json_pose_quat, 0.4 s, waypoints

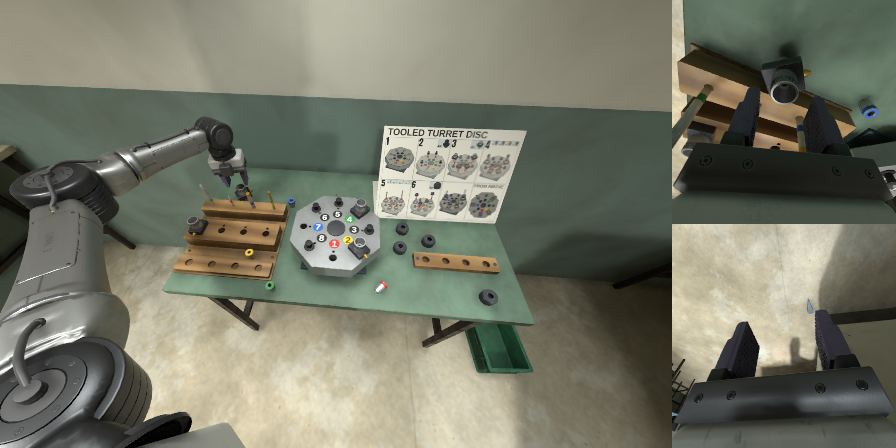R 322 -411 263, 0 0 -100, 62 -79 0, 61. L 439 670 108, 0 0 -100, 76 -65 0, 48. Base. Head 40 54. Camera 217 47 629, 46 38 -80, 64 -77 0
{"right": {"position": [0.322, -0.411, 0.263], "rotation": [0.000, -0.945, -0.326, 0.000], "gripper": 0.061}, "left": {"position": [0.439, 0.670, 0.108], "rotation": [0.001, 0.907, 0.421, 0.001], "gripper": 0.048}, "base": [0.000, 0.000, 0.000], "head": [0.696, 0.934]}

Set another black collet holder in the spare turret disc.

{"left": {"position": [0.440, 0.671, 0.064], "rotation": [-0.001, 0.907, 0.421, 0.001]}, "base": [0.000, 0.000, 0.001], "head": [0.694, 0.935]}
